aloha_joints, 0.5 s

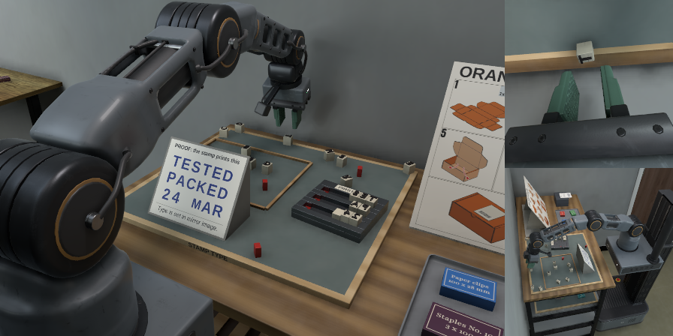R joints -6 66 44 1 55 -2, 735 76 76, 27 4 -96, -14 99 0, 29. Torso joints 513. Base. Camera -141 -353 469, 75 45 -47, 52 -86 0
[-0.110, 1.146, 0.762, 0.009, 0.962, -0.032, 0.31, 0.513, 0.000, 0.000, 0.000]

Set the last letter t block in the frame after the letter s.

[-0.107, 1.221, 0.684, 0.015, 0.964, -0.053, 0.31, 0.513, 0.000, 0.000, 0.000]
